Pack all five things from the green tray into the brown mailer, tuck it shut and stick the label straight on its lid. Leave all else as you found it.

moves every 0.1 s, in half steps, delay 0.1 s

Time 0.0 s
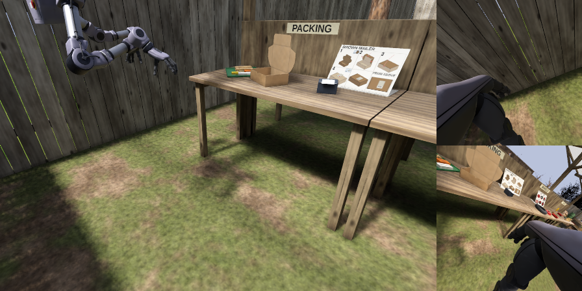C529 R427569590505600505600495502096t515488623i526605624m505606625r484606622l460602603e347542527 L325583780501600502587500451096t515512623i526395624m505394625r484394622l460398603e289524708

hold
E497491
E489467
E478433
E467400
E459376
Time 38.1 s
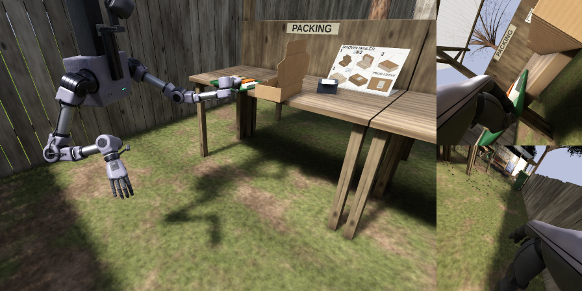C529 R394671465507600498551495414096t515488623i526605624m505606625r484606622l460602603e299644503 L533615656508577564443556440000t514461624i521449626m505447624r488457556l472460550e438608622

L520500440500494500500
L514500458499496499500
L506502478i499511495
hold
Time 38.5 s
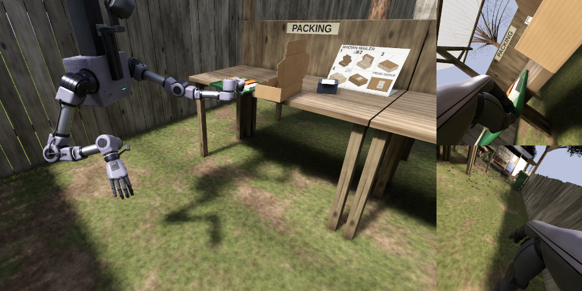C529 R394671464507600498551495414096t515488623i526605624m505606625r484606622l460602603e299644503 L537615644506577564446556437000t514461624i521449626m505447625r488457556l472460550e441596616

Lt504486495
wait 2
Lt504484494i499512495m500505498
Lt504483493i499513494 E491500
E468500
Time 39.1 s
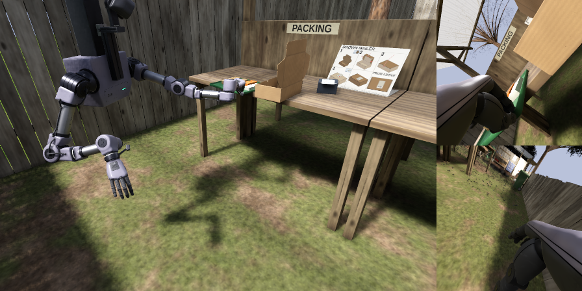C529 R394671465507600498551495414096t515488623i526605624m505606625r484606622l460602603e299644503 L537615644506577564446556437000t514461624i521449625m505447625r488457556l472460550e441596616

E438500
E416500
L500500500 E412500
E431500
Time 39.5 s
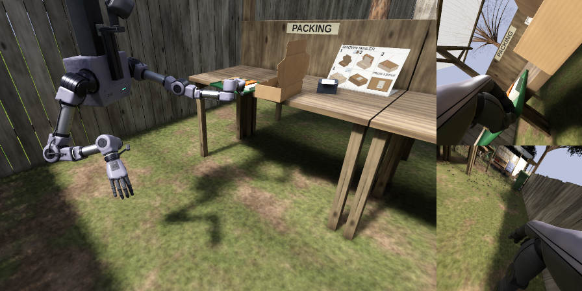C529 R394671465507600498551495414096t515488623i526605624m505606625r484606622l460602603e299644503 L537615644506577564446556437000t514461623i521449625m505447624r488457556l472460550e441596616

hold
hold
hold
hold
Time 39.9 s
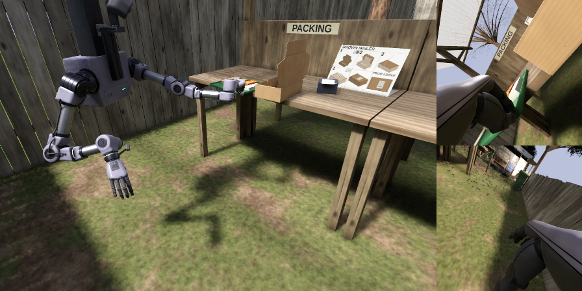C529 R394671465507600498551495414096t515488623i526605624m505606625r484606622l460602603e299644503 L537615644506577564446556437000t514461623i521449625m505447624r488457556l472460550e441596616

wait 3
Lt502491497i499507497m500502499
Lt500499500i500501500m500501500
Lt500501500i500499500m500499500
hold
Lt500501500i500499500m500499500
Li500499500m500498500
Lt501505499i500495499m500494500
